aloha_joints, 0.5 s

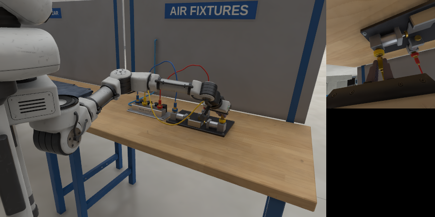R joints -39 104 94 90 -58 -69 -77, 952 -10 101, 72 21 -66, -28 96 0, 14. Torso joints 559. Camera 156 -655 490, 54 77 -35, 83 -56 2
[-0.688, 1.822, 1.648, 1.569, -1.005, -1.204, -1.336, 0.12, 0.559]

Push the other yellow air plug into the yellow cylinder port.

[-0.683, 1.788, 1.680, 1.567, -0.979, -1.184, -1.355, 0.00, 0.557]
